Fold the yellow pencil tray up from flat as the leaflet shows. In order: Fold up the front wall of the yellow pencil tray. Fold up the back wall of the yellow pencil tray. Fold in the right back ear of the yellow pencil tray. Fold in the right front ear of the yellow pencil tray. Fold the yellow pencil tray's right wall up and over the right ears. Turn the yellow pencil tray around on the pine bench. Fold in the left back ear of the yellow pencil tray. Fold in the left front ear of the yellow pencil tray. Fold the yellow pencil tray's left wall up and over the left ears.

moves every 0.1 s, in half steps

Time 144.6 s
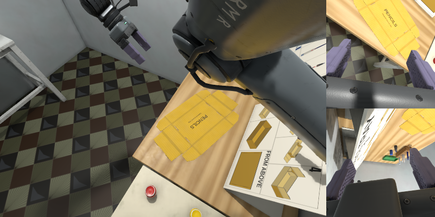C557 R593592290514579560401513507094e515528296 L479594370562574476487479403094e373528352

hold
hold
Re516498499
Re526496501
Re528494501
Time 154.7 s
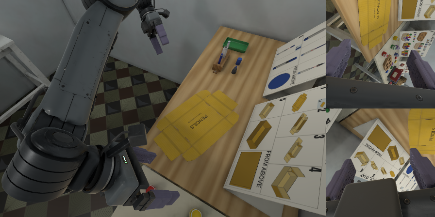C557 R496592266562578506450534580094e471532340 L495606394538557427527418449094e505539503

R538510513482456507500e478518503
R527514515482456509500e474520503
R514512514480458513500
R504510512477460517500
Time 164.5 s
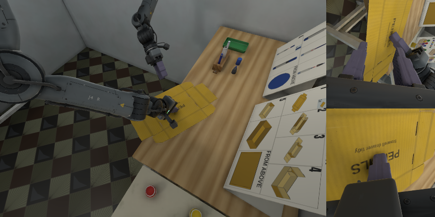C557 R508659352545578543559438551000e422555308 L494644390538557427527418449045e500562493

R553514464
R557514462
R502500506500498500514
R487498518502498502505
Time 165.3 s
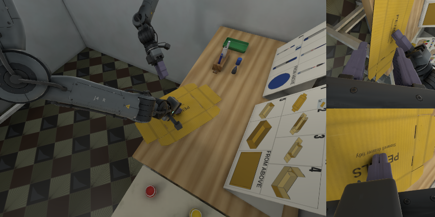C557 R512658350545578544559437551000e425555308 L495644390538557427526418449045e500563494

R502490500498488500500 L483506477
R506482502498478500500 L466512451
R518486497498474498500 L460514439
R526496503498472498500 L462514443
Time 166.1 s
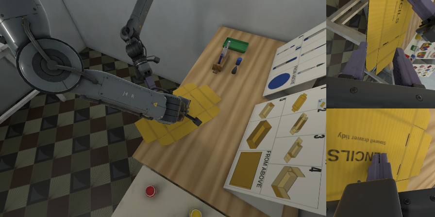C557 R519657352530579554538438569000e445551309 L482649371538557427526418449045e486570474

R516512503498484500500 L481544463
R506520500 L501566478
R500520500 L515554475
R500516500 L523522467
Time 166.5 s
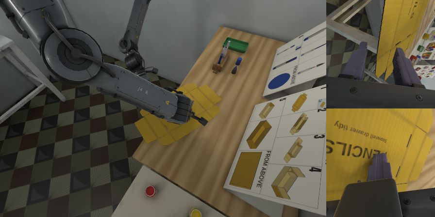C557 R522659352524579556531439573000e453550314 L480660361538557427526418450045e479571461

L519484475e522500491
R500516502 L512454490e535500521
L510444492
L513446482
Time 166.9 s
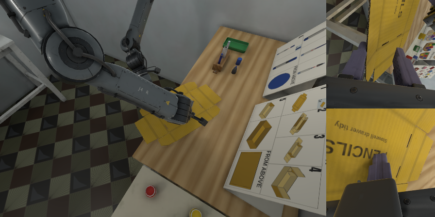C557 R522659352524579557531438572000e453550314 L482655358538557427527418449045e484570463

L519456473
L521468469
L525478463
L525490461
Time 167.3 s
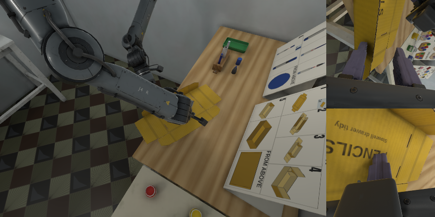C557 R522659352524579557531438572000e453550314 L486646352538558428527418449045e488570461

L523504465
L521512469
L517516475
L511520484
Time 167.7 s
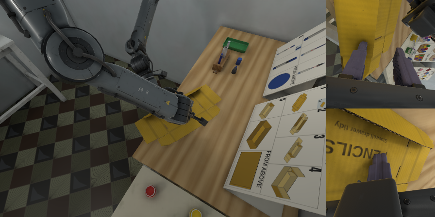C557 R522659352524579557531438572000e453550314 L491648344538558428527418449045e487570455

L508518490
L508516496502500500500
R500516502 L513506518512500508500
L518496545524498513500
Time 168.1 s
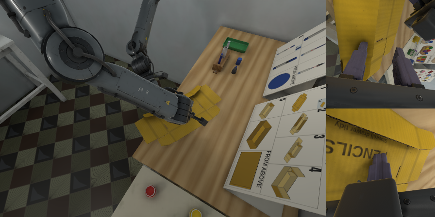C557 R522659352524579557531438572000e453550314 L491649344536561430529421446044e489570455

L522500569531496515500
L518504565531498517500
L526510559531498517500
L534512555531496517500
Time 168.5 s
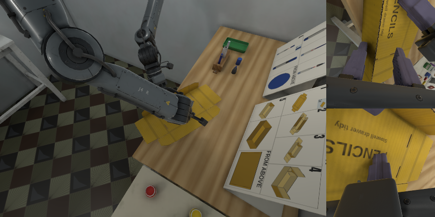C557 R522659352524579557531438572000e453550314 L497650358529580447539440430045e495569466

L544510549531498519500
L549510540531498519500
L555510536531496517500
L553510534531498517485
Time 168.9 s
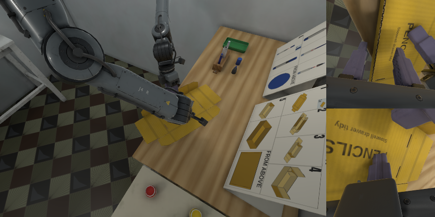C557 R522659352524579557531438572000e453550314 L507652367518593468548464420045e497569469

L557510536533498517500
L553508532531496517500
L531504519518498511500
L508502508
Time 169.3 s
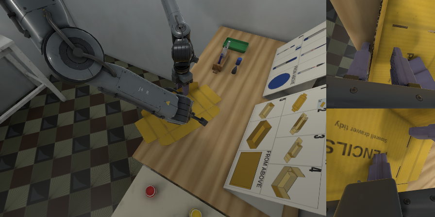C557 R522659352524579557531438572000e453550314 L517654373507599488552486416030e494569462

hold
L502500502500500498470
L502500502
L502500502500500500500
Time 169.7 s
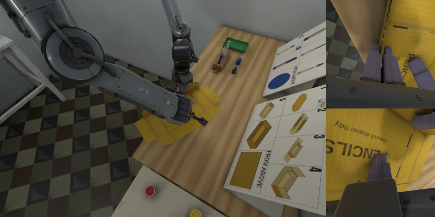C557 R522659352524579557531438572000e453550314 L517654373508599488552486416003e494569462

hold
hold
hold
R506486492
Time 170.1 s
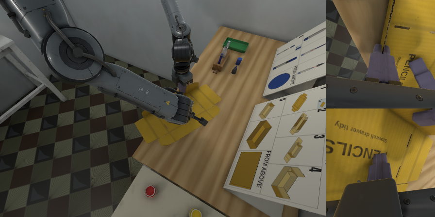C557 R522659352524579557531438572000e453550314 L517654373507599489552487416001e494569462

R509458484498502500540 L504500498498502500500
R497440482502508496540 L512496496498518500500
R476440489504514496540 L522492493500536500500
R463452485506516496540 L528494487500550500500
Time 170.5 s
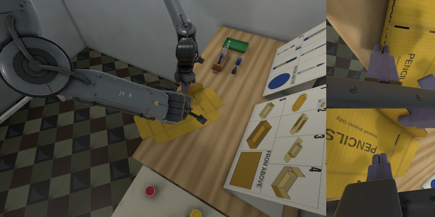C557 R520647349530578556535437569000e442547304 L521653372505599487535486407001e496569461

R465460477506518494540 L533496479500560500500
R459472475506518494538 L535498473500566500500
R451482480508516494500 L529500467500568500500
R445490482508516494500 L523502463500564500500
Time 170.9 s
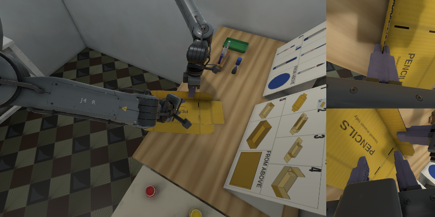C557 R510641344541573554541432561045e424545297 L528652366498599486485486402001e507566453

R443492482506516494500 L519502461500560502500
R443494484506516494500 L513506466500554502500
R441496484506516496500 L509508472500542500540
R441498484506516496500 L504506486500524500540
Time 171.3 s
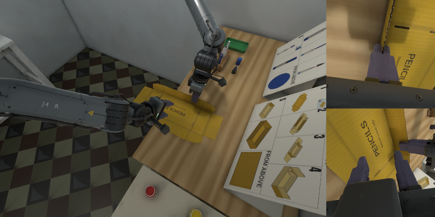C557 R499640340549570552545429554045e408542294 L530654359493599488453486413001e516559439

R443498486508516494500 L500502496500508500540
R443500486508518494500 L498502500500500500540
R443500484506518494500 L500502500500498498540
R443502484506516494500 L498504494502498488540
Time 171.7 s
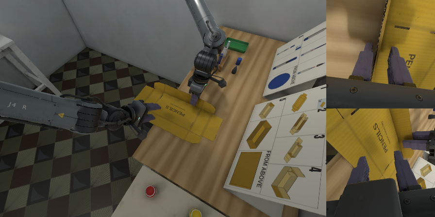C557 R486639337558565548548424544045e395537294 L530654359493599488450486415028e516559438

R445508486506516494500 L496508492503500478531
R452522488506516496500 L494510490503500474500
R464534491506516496500 L494508490501498474500
R482546497506516494500 L496506490501498474500
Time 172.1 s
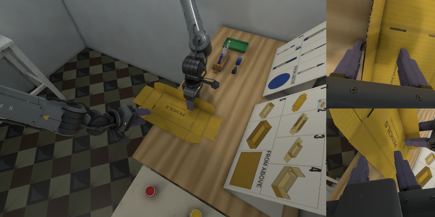C557 R475645334567560543550420533045e387537297 L529656356514599490449499414059e515560439

R494552500506516494500 L496510492503498476500
R500534500 L498516494501500484500
R500510500500504500500 L498522496500500494492
L500522496
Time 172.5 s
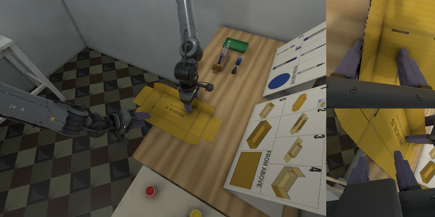C557 R475651334571558540550418529045e388543302 L528659355523597491449504414058e514559436

R500500500 L498516494
L500516500
L500516504
hold
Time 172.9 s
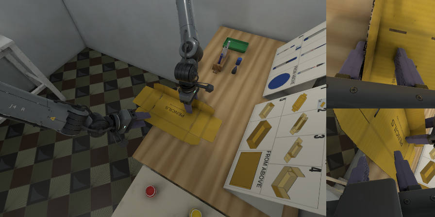C557 R475651334571558540550419529045e388543302 L528659354522597490449503414050e513559435

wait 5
R496500498
hold
hold
hold
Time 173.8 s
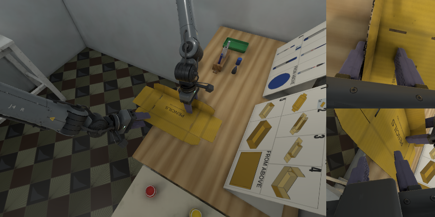C557 R475651334571558540550419529045e387543302 L528659354522597490449503414050e513559435

R500534502 L500516504504498498497
R504564508502502498500 L500516504504498498493
R515552526 L500516502502500498500
R519520533 L498516500
